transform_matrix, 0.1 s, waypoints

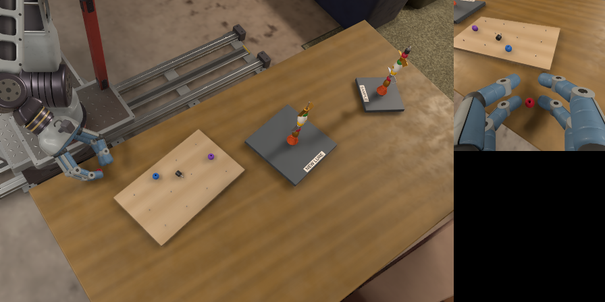R 682 -19 36, 70 41 -59, 50 -87 0, 24, tips 18 -20 147, 18 20 147, -18 20 147, -18 -20 147. Camera 1207 -160 1011, -35 37 -86, 58 81 11
matrix: 0.511 0.501 0.699 0.682 0.294 -0.865 0.406 -0.019 0.808 -0.002 -0.589 0.036; gripper: 0.024; thumb: 0.018 -0.020 0.147; index: 0.018 0.020 0.147; middle: -0.018 0.020 0.147; ring: -0.018 -0.020 0.147

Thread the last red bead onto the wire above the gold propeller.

matrix: 0.510 0.508 0.694 0.682 0.301 -0.861 0.409 -0.019 0.806 0.001 -0.592 0.027; gripper: 0.015; thumb: 0.018 -0.015 0.147; index: 0.018 0.015 0.147; middle: -0.018 0.015 0.147; ring: -0.018 -0.014 0.147
